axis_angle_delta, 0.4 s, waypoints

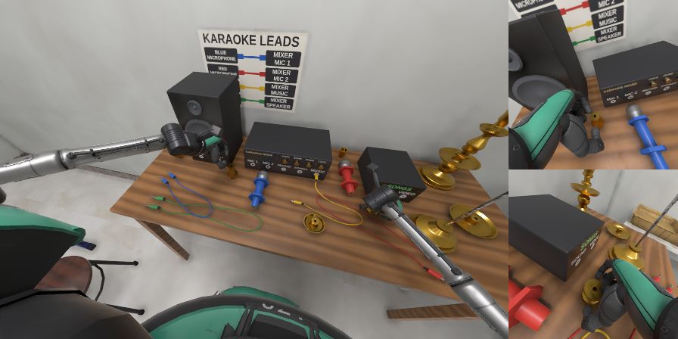R 521 -332 18, 33 6 -94, 19 -98 0, 38, tips 15 10 113, 15 83 114, 6 43 72, -10 41 62, -22 40 57. L 500 228 159, 8 -37 -92, -98 -19 0, 17, tips 17 -25 106, 17 -69 108, 6 -43 74, -10 -40 66, -21 -39 59. Base. Head 14 45. Camera 102 20 594, 65 17 -74, 24 -97 -1

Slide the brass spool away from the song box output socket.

right position: 0.0 0.0 0.2; thumb: -0.1 0.0 0.0; index: -0.1 0.0 0.0; middle: 0.0 0.1 0.2; ring: 0.0 0.0 0.3; little: 0.1 0.0 0.2
left position: 0.0 0.0 0.0; rotation: -0.97 0.01 0.22 0.1; gripper: 1.6; thumb: 0.0 0.0 0.0; index: 0.0 0.0 0.0; middle: 0.0 0.0 0.0; ring: 0.0 0.0 0.0; little: 0.0 0.0 0.0
